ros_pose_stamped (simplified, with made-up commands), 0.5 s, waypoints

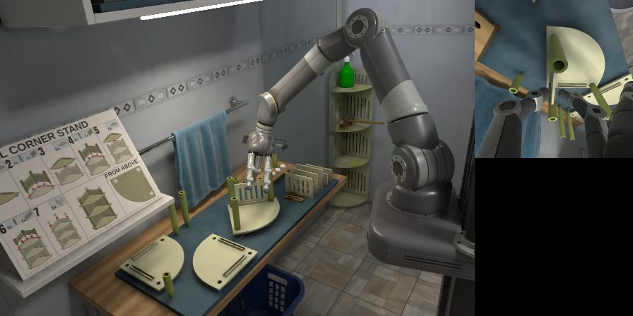R 606 -185 156, 27 23 -94, -52 85 6, 15, tips 0 -20 176, 30 124 157, 0 18 178, -30 123 159. Base. Camera 100 949 802, 40 -82 -42, -91 -40 -9
pose: {position: {x: 0.6058, y: -0.1850, z: 0.1559}, orientation: {x: -0.261, y: 0.949, z: 0.076, w: 0.162}}
gripper: {position: 0.0145}
thumb: {thumb_x: 0.0000, thumb_y: -0.0201, thumb_z: 0.1757}
index: {index_x: 0.0303, index_y: 0.1244, index_z: 0.1573}
middle: {middle_x: 0.0000, middle_y: 0.0177, middle_z: 0.1780}
ring: {ring_x: -0.0303, ring_y: 0.1227, ring_z: 0.1588}
base: {forward: 0.0000, left: 0.0000, turn_left: 0.000}

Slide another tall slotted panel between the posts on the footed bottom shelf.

pose: {position: {x: 0.5525, y: -0.2366, z: 0.2091}, orientation: {x: -0.133, y: 0.975, z: 0.045, w: 0.171}}
gripper: {position: 0.0150}
thumb: {thumb_x: 0.0000, thumb_y: -0.0203, thumb_z: 0.1756}
index: {index_x: 0.0303, index_y: 0.1244, index_z: 0.1574}
middle: {middle_x: 0.0000, middle_y: 0.0175, middle_z: 0.1780}
ring: {ring_x: -0.0303, ring_y: 0.1255, ring_z: 0.1562}
